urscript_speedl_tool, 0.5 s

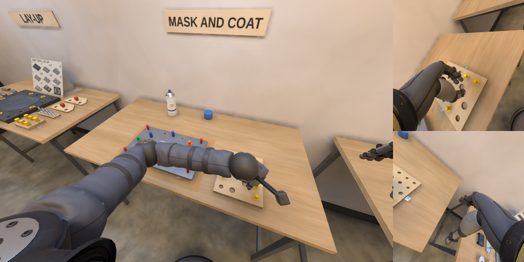R 478 317 193, 0 100 0, 31 0 95, 96, tips 15 -12 123, 21 106 124, 4 106 125, -13 107 122, -28 104 102. L 212 491 253, 0 100 0, -79 0 -62, 19, tips 15 -30 125, 24 -64 125, 6 -64 125, -10 -40 66, -21 -39 60. Base. Head 18 41. Camera 594, 0 66 75, 100 0 0

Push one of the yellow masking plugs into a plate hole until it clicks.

speedl(in_tool([0.000, 0.000, 0.000, 0.00, 0.00, 0.00]), a=5) # right
rq_move(0) # right
set_thumb([0.000, 0.000, 0.000]) # right
set_index([0.000, 0.000, 0.000]) # right
set_middle([0.000, 0.000, 0.000]) # right
set_ring([0.000, 0.000, 0.000]) # right
set_little([0.000, 0.000, 0.000]) # right
speedl(in_tool([0.051, -0.022, 0.113, -0.01, 0.00, 0.04]), a=5) # left
rq_move(204) # left
set_thumb([0.000, 0.000, 0.000]) # left
set_index([0.000, 0.000, 0.000]) # left
set_middle([0.000, 0.000, 0.000]) # left
set_ring([0.000, 0.000, 0.000]) # left
set_little([0.000, 0.000, 0.000]) # left
set_base([0.000, 0.000, 0.000])
set_head([0.00, 0.00])
